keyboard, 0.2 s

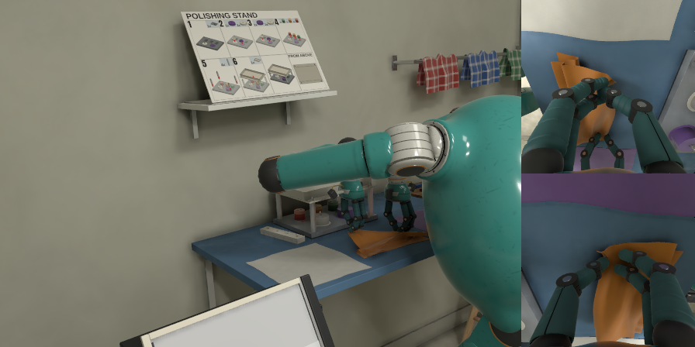R 399 540 1546, 1 100 -1, 62 -1 -78, 9, tips 0 -7 146, 12 23 147, -12 15 147. L 238 497 1451, 1 100 -1, -51 1 86, 0, tips 0 -7 141, 12 -7 144, -12 -4 143. Base. Camera 558, -2 21 98, 100 7 0

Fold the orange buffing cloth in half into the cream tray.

R> x5 thumb 0 -1 -1 index 0 -2 -1
